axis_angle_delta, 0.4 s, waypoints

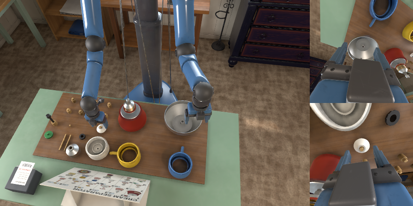R 544 -165 70, 0 0 -100, 0 -100 0, 70. L 541 360 270, 0 0 -100, 24 -97 0, 83. Base. Camera 1066 293 1197, -53 -13 -84, -18 98 -4

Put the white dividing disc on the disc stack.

right position: -0.1 0.0 -3.9; rotation: -0.27 -0.96 -0.01 0.5
left position: 0.0 0.0 0.0
base: 0.0 0.0 0.0
